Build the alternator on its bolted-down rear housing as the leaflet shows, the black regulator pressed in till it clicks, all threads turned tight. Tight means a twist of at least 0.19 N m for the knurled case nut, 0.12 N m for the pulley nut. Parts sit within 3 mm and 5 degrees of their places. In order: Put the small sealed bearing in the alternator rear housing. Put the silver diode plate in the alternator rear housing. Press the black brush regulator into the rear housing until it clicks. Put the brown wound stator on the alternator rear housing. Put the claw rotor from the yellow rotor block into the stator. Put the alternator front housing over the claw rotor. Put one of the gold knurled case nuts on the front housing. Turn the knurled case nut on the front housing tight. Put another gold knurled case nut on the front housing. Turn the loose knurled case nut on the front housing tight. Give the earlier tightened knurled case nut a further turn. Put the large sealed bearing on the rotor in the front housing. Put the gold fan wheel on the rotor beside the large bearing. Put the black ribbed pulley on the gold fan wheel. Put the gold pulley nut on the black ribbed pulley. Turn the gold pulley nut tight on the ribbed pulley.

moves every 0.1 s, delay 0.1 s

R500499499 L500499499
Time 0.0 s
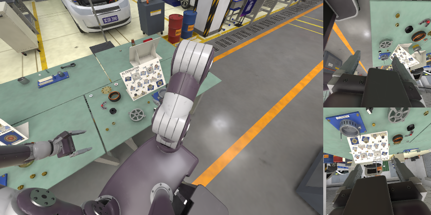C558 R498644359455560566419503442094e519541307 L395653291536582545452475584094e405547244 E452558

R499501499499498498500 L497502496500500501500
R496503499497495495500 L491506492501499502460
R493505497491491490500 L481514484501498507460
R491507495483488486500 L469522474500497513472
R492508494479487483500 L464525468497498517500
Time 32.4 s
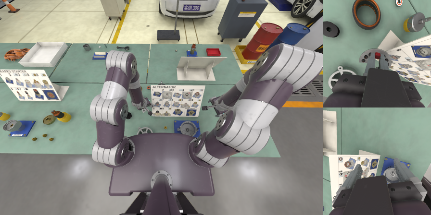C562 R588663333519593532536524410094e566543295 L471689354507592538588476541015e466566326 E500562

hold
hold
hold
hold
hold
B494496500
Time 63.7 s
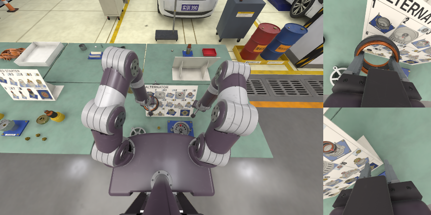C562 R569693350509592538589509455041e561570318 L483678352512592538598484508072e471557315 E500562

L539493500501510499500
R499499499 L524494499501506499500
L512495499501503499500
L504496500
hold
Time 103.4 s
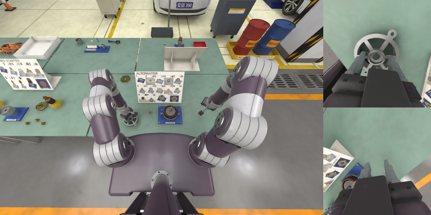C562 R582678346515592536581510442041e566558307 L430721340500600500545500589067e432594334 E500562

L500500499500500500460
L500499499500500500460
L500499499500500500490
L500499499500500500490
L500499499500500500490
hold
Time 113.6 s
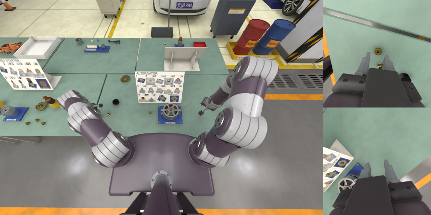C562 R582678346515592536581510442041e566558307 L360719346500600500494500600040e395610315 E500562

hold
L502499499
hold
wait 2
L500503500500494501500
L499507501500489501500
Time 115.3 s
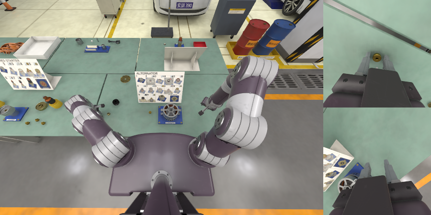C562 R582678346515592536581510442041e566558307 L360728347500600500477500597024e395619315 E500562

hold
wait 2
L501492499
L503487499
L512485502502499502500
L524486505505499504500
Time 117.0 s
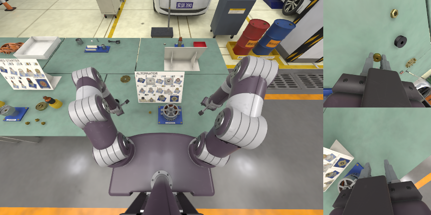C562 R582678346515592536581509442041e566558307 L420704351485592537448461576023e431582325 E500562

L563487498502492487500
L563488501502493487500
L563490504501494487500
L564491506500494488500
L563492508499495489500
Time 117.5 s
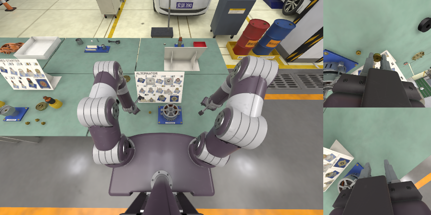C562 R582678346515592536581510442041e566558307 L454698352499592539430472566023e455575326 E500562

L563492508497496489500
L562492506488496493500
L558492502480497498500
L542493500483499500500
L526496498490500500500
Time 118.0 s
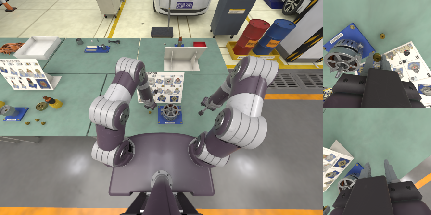C562 R582678346515592536581510442041e565558307 L484694354506598518424492564023e474571324 E500562

L519497498493500501500
L515497498494500502500
L513497497495500503500
L513497498495500502500
L513497498494500502500
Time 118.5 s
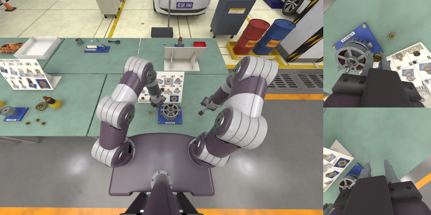C562 R582678346515592536581510442041e566558307 L493693353502600507424497565023e480571323 E500562

L515497497494500501500
L517498496496500501500
L515502496498501501500
L508508497
L502509499
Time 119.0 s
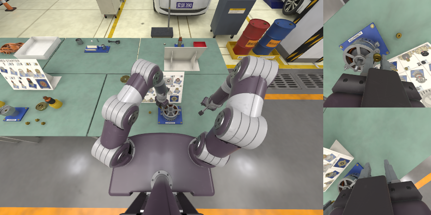C562 R582678346515592536581510442041e566558307 L500694352499600500425499566023e486574323 E500562

L499505499
Le502499508
hold
L499499499
hold
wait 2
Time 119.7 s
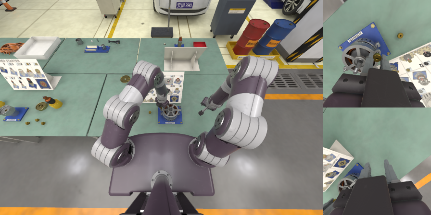C562 R582678346515592536581510442041e566558307 L500696352500600500425500566023e486576324 E500562

hold
hold
L498499499
L497500499
hold
L499499499
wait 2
L499502500
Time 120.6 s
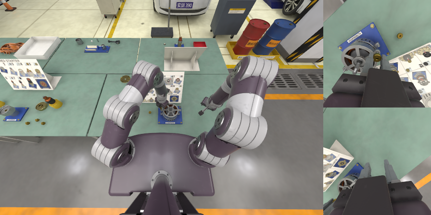C562 R582678346515592536581510442041e566558307 L500696352500600500425500566023e486576324 E500562

L499505500
L500506500
L499507499
L499507499500500499500
L499506499500502499500
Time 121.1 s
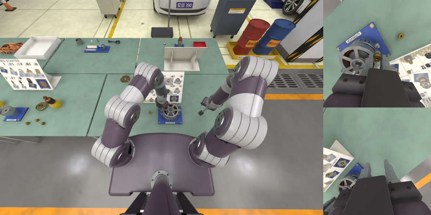C562 R582678346515592536581510442041e566558307 L500700352500600500425500566023e486579325 E500562

L499504499500522500500
L499502499500546500500
L499502499500557500500
L499502499500559500500
L498502499500560500500
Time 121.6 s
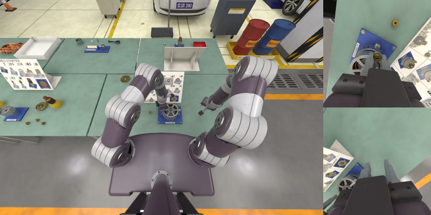C562 R582678346515592536581510442041e566558307 L500700352500600500493500600023e486580326 E500562

L498502499500560500500
L498502499500559500500
L498502499500560500500
L498502499500560500500
L498502500500560500500
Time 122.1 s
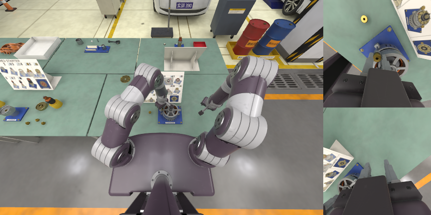C562 R582678346515592536581510442041e566558307 L500700352500600500587500549023e486580325 E500562

L498502500500559500500
L498502500500559500500
L498502500500560500500
L498502500500560500500
L498502500500559500500
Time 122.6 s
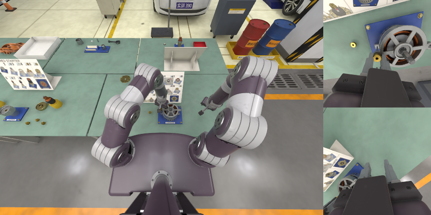C562 R582678346515592536581510442041e566558307 L500700352500600500583500444023e486580325 E500562

L499502500500560500500
L499502500500560500500
L499502500500559500500
L499502500500559500500
L499502500500560500500
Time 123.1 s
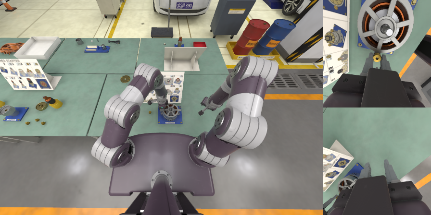C562 R582678346515592536581510442041e566558307 L500700352500600500485500401023e486580325 E500562

L499502500500560500500
L500502500500560500500
L500502500500559500500
L500503500500559500500
L500503499500560500500
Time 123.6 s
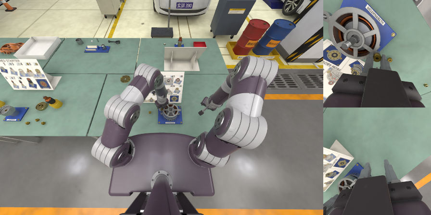C562 R582678346515592536581510442041e566558307 L500700353500600500405500470023e486580325 E500562

L500503499500557499500
L499502499500537499500
L499502499500514500500
hold
hold
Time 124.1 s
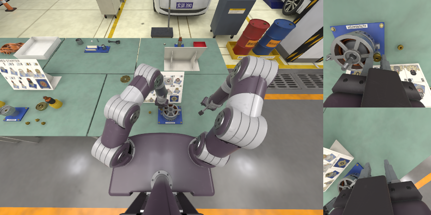C562 R582678346515592536581510442041e566558307 L500700352500600500403500525023e486580325 E500562

L499503499500500500510
hold
hold
hold
L499498499500498500500
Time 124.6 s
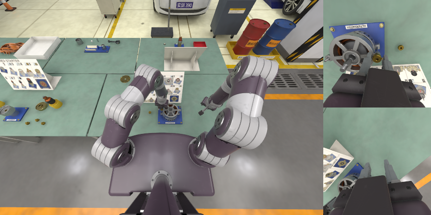C562 R582678346515592536581510442041e566558307 L500701352500600499403500525033e486581325 E500562

L499498499500479500500
L499499499500458500500
L499499499500447500500
L498499499501445500500
L498499499501446500500
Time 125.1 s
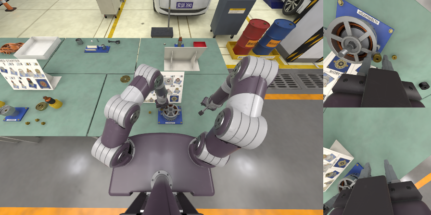C562 R582678346515592536581510442041e566558307 L500701352500600500411500454033e486581325 E500562

L499499499500445500500
L499499498499445500500
L499499498500445500500
L499499499500446501500
L499499499500446500500
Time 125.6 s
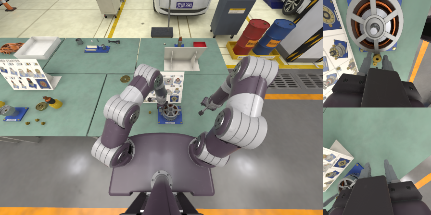C562 R582678346515592536581510442041e566558307 L500701352500600500495500400033e486580325 E500562

L499499499500445500500
L499499499500445500500
L499499498500445500500
L499499498500445500500
L500499499500445500500
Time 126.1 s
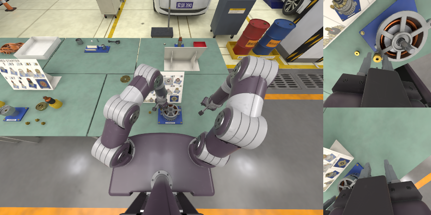C562 R582678346515592536581510442041e566558307 L500701352500600500584500446033e486580325 E500562

L500499499500445500500
Re500500499 L499499499500445500500e502499504
L499499499500445500500
L500500499500446500500
L500500499500446500500
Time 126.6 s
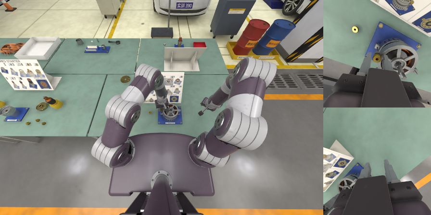C562 R582679346515592536581510442041e566559307 L500702352500600500589500545033e486581325 E500562

L500499499500446500500
L499498499500445500500
L499499499501445500500
L499499500501445500500
L499499500500445500500
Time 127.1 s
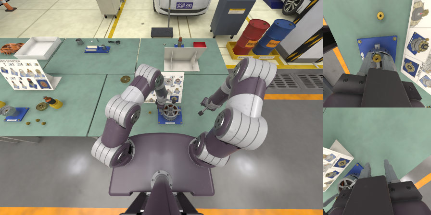C562 R582679346515592536581510442041e566559307 L500702352500600500506500600033e486581325 E500562

L499499499500446500500
L499499499500446500500
L499499500500448500500
L499499500500466500500
L499499499500487500467
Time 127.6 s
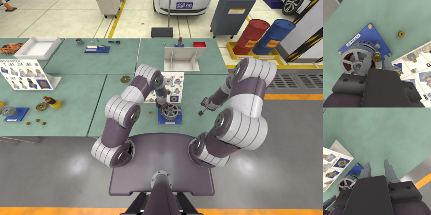C562 R582679346515592536581510442041e566559307 L500702352500600499425501566033e486581325 E500562

hold
hold
hold
L499499499501503500500
L499499499501523500500
L499499499500546500500
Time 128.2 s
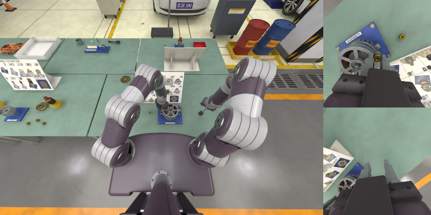C562 R582679346515592536581510442041e566559307 L500701352500600500428501569023e486581325 E500562

L499499499500556500500
L499499499500558500500
L499499499500559500500
L498499499500560499500
L498499499500559499500
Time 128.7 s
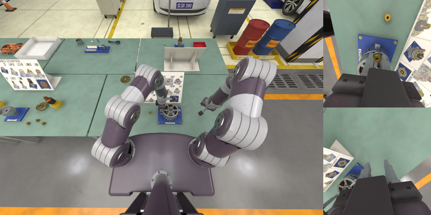C562 R582679346515592536581510442041e565559307 L500702352500600500515500599023e486581325 E500562

L498499499500559500500
L498499499501559500500
L498499499500559500500
L498499500500559500500
L498499500500559500500
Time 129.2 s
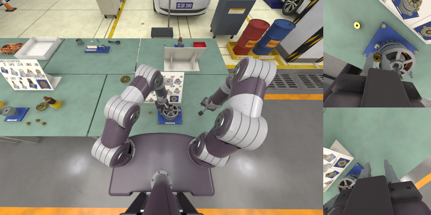C562 R582679346515592536581510442041e565559307 L500702352500600499598500518023e486581325 E500562

L498499500500559500500
L498499500500559499500
L498500500500559499500
L499500500500559500500
L499500500500559500500
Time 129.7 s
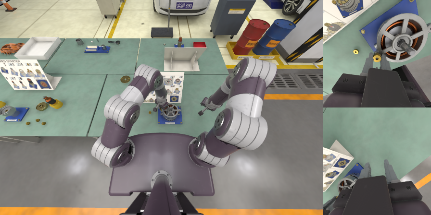C562 R582679346515592536581510442041e565559307 L500702352500600499559499419023e486581325 E500562

L499500500500559499500
L499500500500559499500
L499500500500559500500
L499500500500559500500
L499500500500559499500
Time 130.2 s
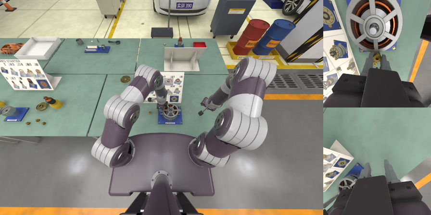C562 R582679346515592536581510442041e566559307 L500702352500600499453499412023e486581325 E500562

L500500500500559499500
L500500500501559500500
L500500500501559499500
L500500499500556499500
L499500499500537499500
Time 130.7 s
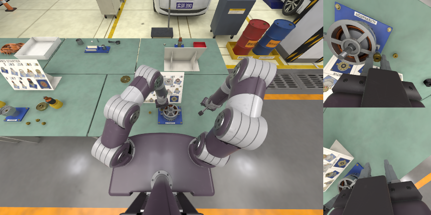C562 R582679346515592536581510442041e566559307 L500702352500600500400500503023e486582325 E500562

L499500499500514499500
hold
hold
L499500499500500500510
hold
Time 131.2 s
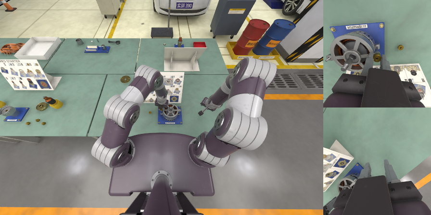C562 R582679346515592536581510442041e566559307 L500702352500600500403500525026e486582325 E500562

L499499500500497499500
L499499499500477499500
L499499499500454500500
L499499499500443501500
L499499499500442501500
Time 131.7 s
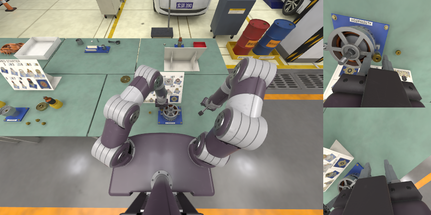C562 R582679346515592536581510442041e566559307 L500702352500600499402500479033e486582325 E500562

L499499499500441500500
L498499499501441500500
L498499498500441500500
L499499498500441500500
L499499499500441501500
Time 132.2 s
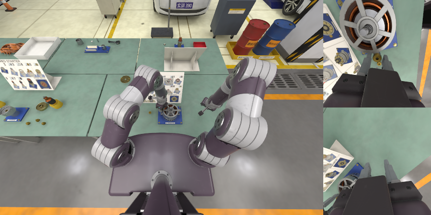C562 R582679346515592536581510442041e566559307 L500702352501600500476500403033e486581325 E500562

L499499499500441501500
L500499498500441500500
L500499498500442500500
L499500498500441500500
L499500499500441500500
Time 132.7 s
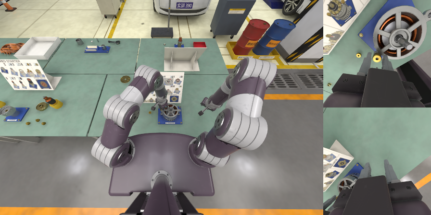C562 R582679346515592536581510442041e566559307 L500702352500600500577500436033e486581324 E500562

L500499499500441500500
L500499499500441500500
L500499499500441500500
L500499499500442500500
L499499499501441500500
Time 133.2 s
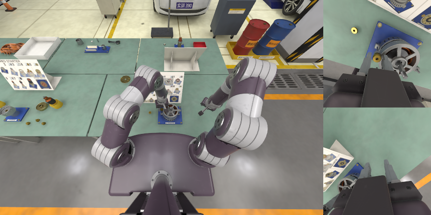C562 R582679346515592536581510442041e566559307 L500702352500600499591500541033e486582324 E500562

L499499500501441500500
L500499500500441500500
L500499500500441500500
L499499499500442500500
L499499499500442500500
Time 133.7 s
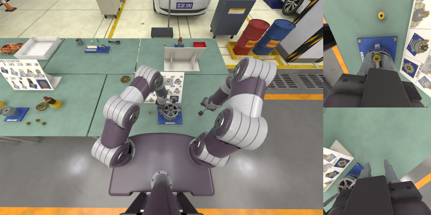C562 R582679346515592536581510442041e566559307 L500702352500600500502500600033e486582324 E500562

L499500500500441500500
L499500500500444500500
L498499499500464500500
L498499499501487501467
L499499499
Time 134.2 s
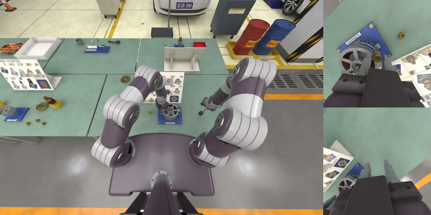C562 R582679346515592536581510442041e566559306 L500702352500600499424501565031e486582324 E500562

L499499500500500500500
hold
L499499500500503500500
L499499499500523499500
L499499499500546499500
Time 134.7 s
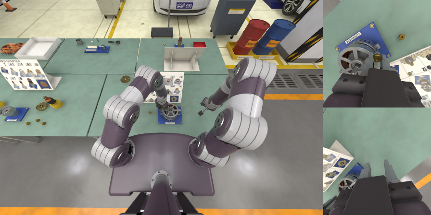C562 R582679346515592536581510442041e565559307 L500702352500600500428500569023e486582325 E500562

L499499499500557500500
L499499499500560500500
L499499499500560499500
L499499499500559499500
L499499499500559500500
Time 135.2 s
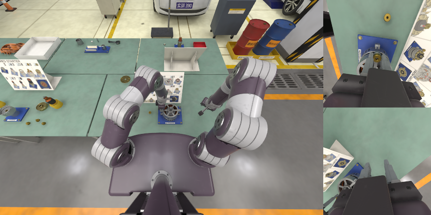C562 R582679346515592536581510442041e565559307 L500702352500600500516500599023e486582324 E500562

L499499499500559500500
L498499499500558500500
L498499499500559500500
L498499499500560500500
L498499500500559500500
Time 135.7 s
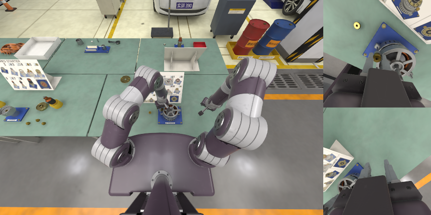C562 R582679346515592536581510442041e565559307 L500702352500600500598500518023e486582324 E500562

L498499500500559499500
L498499500500559499500
L498499500500559500500
L498499500500558500500
L499499500500558500500
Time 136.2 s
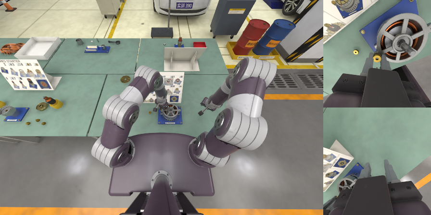C562 R582679346515592536581510442041e565559307 L500702352500600500559500419023e485582324 E500562

L499500500500559500500
L499500500500559499500
L499500500500559499500
L499500500500559500500
L499500500501559500500
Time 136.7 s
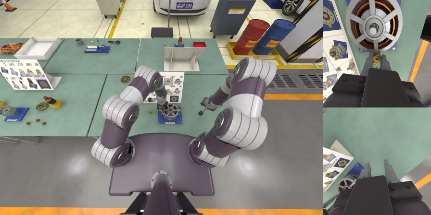C562 R582679346515592536581510442041e566559307 L500702352500600499453500412023e485582324 E500562

L499500500501559500500
L499500500500559500500
L500500500500559499500
L500500500500556499500
L499500500501536499500
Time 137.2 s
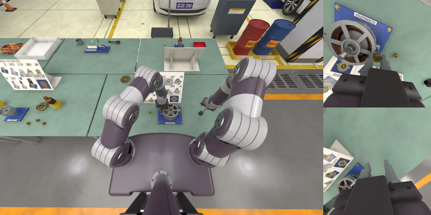C562 R582679346515592536581510442041e566559307 L500702352500600499400500503023e486582324 E500562

L499500500501514499500
hold
hold
L499500500500499500510
hold
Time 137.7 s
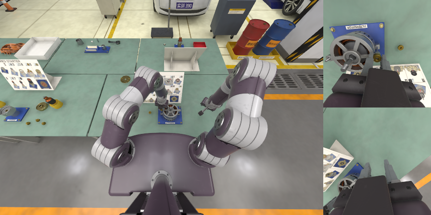C562 R582679346515592536581510442041e566559307 L500702352500600500403500526023e485582324 E500562

hold
hold
L499498498500497500500
L499498498500478500500
L499499499500455500500
